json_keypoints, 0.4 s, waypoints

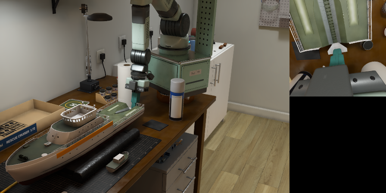R 320 92 62, 19 8 -98, 41 -91 0, 0. Camera 1101 1234 641, -55 -75 -36, -81 58 2
{"arm": {"points": [297.3, 81.5, 179.0, 316.0, 100.7, 61.6, 324.2, 82.5, 61.6]}}

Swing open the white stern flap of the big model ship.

{"arm": {"points": [296.2, 88.6, 196.7, 315.1, 106.1, 79.1, 322.1, 87.2, 79.1]}}
